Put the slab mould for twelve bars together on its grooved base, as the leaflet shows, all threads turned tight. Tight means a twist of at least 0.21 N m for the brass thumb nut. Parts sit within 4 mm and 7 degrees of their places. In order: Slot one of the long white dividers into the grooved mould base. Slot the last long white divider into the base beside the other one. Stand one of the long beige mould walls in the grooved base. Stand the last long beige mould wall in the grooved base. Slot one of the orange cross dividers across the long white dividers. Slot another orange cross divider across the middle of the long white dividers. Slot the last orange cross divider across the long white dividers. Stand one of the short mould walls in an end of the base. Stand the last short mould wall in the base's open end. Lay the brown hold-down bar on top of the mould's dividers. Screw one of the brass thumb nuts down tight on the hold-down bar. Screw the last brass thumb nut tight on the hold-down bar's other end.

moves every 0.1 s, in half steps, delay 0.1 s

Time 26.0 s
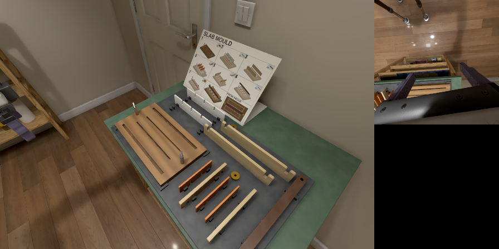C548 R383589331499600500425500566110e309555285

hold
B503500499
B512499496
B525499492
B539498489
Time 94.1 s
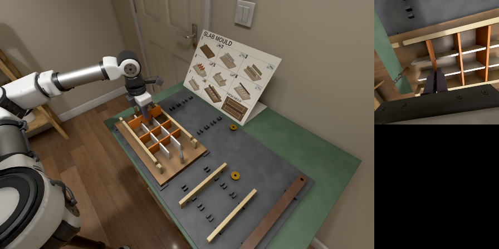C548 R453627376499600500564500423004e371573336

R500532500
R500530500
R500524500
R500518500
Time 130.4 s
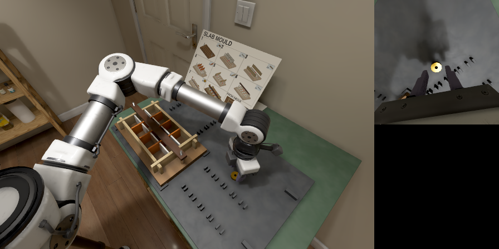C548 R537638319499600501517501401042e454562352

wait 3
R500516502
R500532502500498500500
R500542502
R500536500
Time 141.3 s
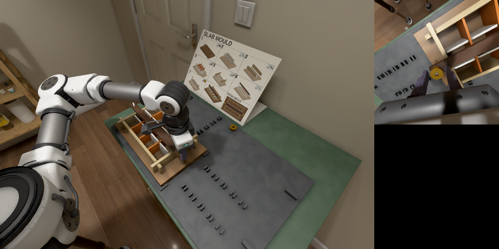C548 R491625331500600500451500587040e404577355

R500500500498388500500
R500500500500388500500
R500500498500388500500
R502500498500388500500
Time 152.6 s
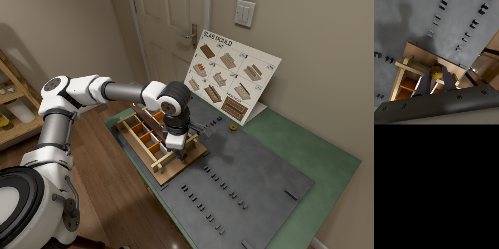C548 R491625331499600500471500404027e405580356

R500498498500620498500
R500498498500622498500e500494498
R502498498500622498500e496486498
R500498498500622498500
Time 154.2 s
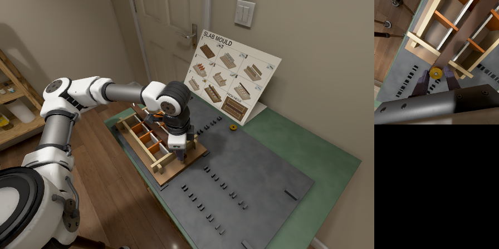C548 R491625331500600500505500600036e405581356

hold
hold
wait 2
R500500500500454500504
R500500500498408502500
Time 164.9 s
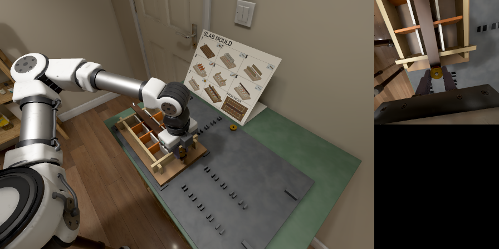C548 R491626331500600500574500567027e402559350

R500500500502590500500
R500500500502614500500
R500500500502616500500
R500500500502618498500e500546512
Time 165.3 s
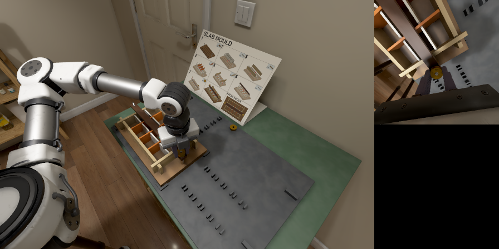C548 R491626331500600500597500525027e402564352

R500500500500618498500
R500500502500616498500
R502500502500616498500
R502500502500616498500
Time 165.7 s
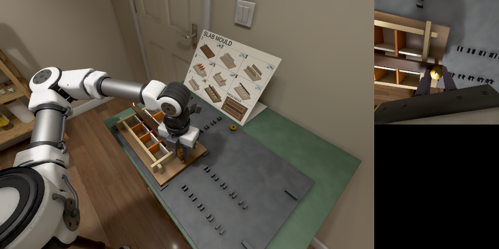C548 R491626331499600500585500447027e403572354

R502500502500618498500
R500500500500618498500
R500500500500616498500
R500500500500616498500e500510500
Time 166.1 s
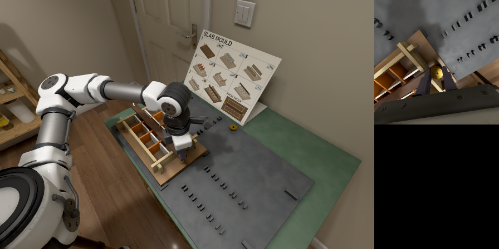C548 R491626331499600500520500402027e404578355

R500500500500618498500e496494498
R500500500500618498500
R500500500500616498500
R500500500500616498500e498496498
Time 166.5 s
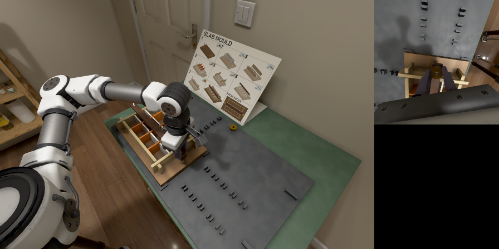C548 R491626331499600500444499417027e404579355

R500500500500618498500
R500500500500618498500
R500500500500614498500e498518502
R500500500500602498500e494482496
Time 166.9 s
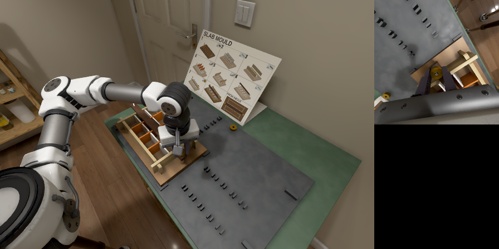C548 R491626331499600500401499483027e405580356

R500500500500588498500
R500500500500576498500
R500500500500568498500
R500500500500560498500
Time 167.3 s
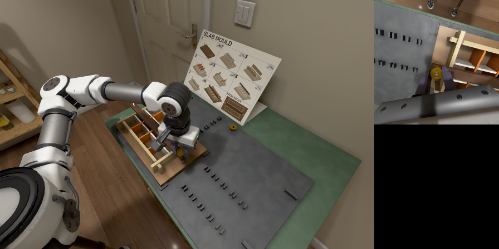C548 R491626331499600500411499545027e404579355

R500500500500554498500
R500500500500544498500
R500500500500534498500
hold
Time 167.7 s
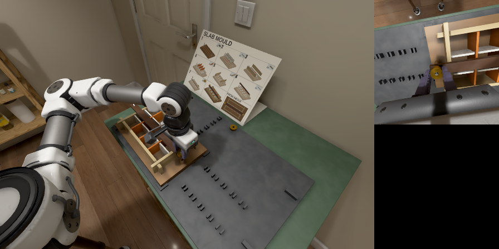C548 R491626331499600500433500574027e405582356

R500500500500508500500
hold
hold
R500500500500502500515
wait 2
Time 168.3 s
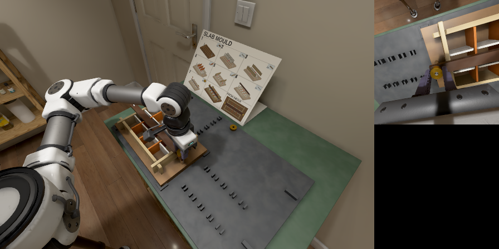C548 R491626331500600500439500579027e405582356

hold
hold
hold
R500490500e496480498
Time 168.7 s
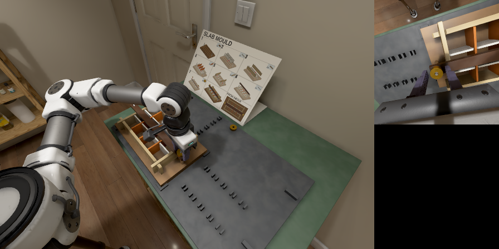C548 R491626331500600500439500580042e405582356

R500474500e492452494
R504458504500496500500e496438492
R512454508500486500500e506448494
R520466516498474500500
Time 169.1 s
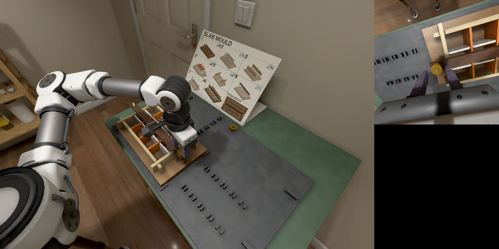C548 R492620332500600500438500579042e404575355

R526488522498466500500
R530504527500460500500
R534510527500460500500
R534510527500460500500
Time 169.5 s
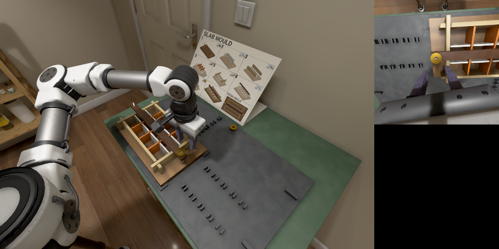C548 R497618336500600500421500561042e408570355

R532510525500460500500
R530510527500458500500
R532510527500460500500
R532510527502460500500
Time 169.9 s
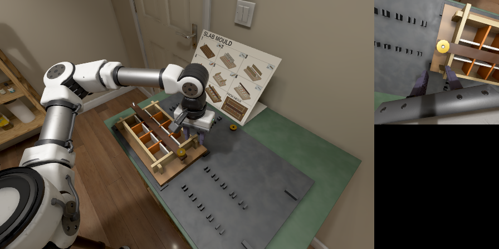C548 R503620341499600499407500537042e413569356

R532510525502460500500
R532510525500460500500
R532510527500460500500
R532510527500460500500
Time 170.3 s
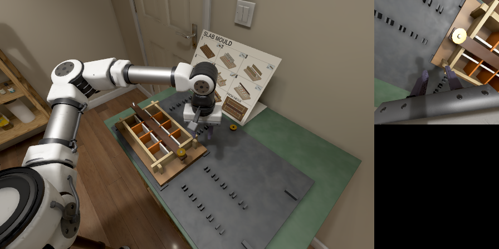C548 R510622346499600500400499510042e419567356

R532510527500460500500
R532510527500460500500
R532510527500460498500
R532510527502460498500
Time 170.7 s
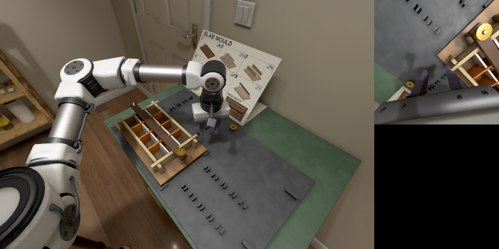C548 R516624352499600500402499482042e425567357

R532510525502460500500
R532510525500460500500
R532510525500460500500
R532510527500460500500
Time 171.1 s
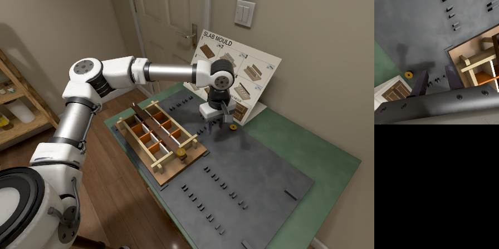C548 R523626357499600500411500455042e431567357

R532510527500460500500
R532510527500460500500
R532512527500460500500
R532512525500460500500
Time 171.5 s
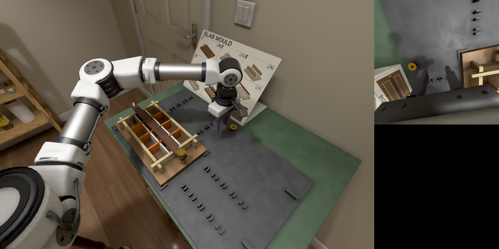C548 R529628362499600500427499432042e437568357

R532510527502460500500
R532510527502460500500
R532510527500460500500
R532512527500460500500
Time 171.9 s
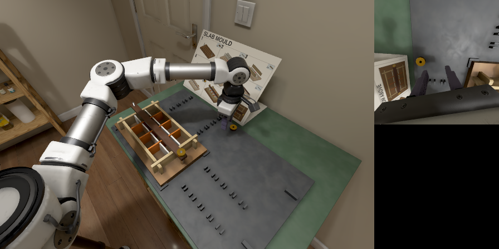C548 R535630367499600501449500414042e444568356

R532512525500460500500
R530510525502462500500
R526508522500466500500
R522510518500474500500
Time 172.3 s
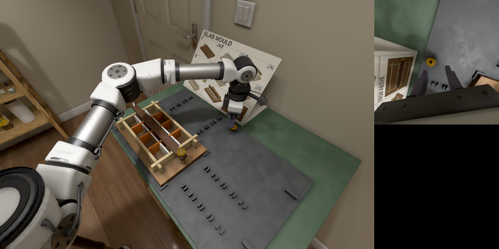C548 R541632372499600501474500404042e452570355

R516516512500480500500
R510520508502488500500
R506520504
R502518500500498498500
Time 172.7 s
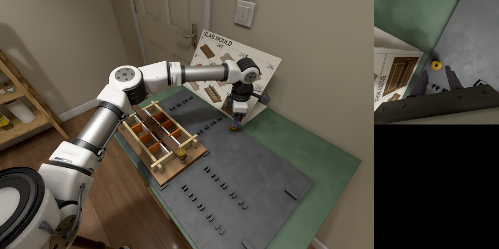C548 R544635375499600501486501401042e456572354

R500514500
R498508500500500500500
R500504500
hold
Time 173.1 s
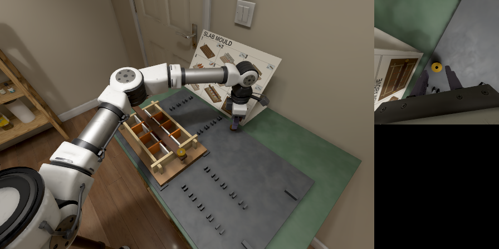C548 R544638375499600501486501401042e456573354

hold
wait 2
R500516500
R500532500
R500540500
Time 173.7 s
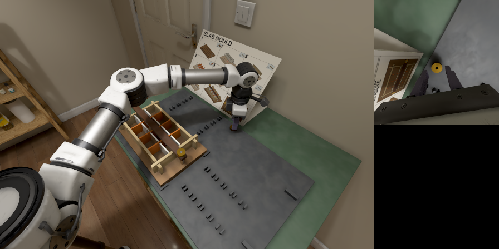C548 R544640375499600501486501401042e456574354

R500532500
R500520500
R500508500
hold
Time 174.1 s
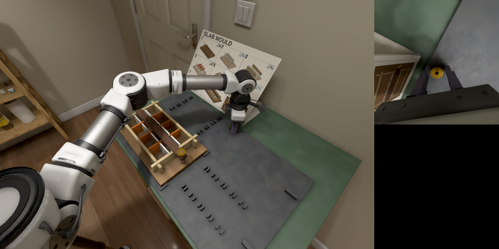C548 R544646375499600501486501401042e456577355

R500500500500500500460
R500500500500500500460
R500500500500500500460
hold
R500500500500500500472
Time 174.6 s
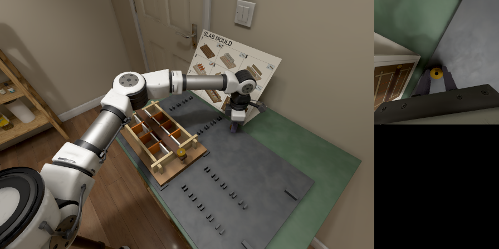C548 R544646375499600501486501401027e456577355

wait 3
R500482500
R498462500500498500500
R490442502500492500500
R478440504500482500500
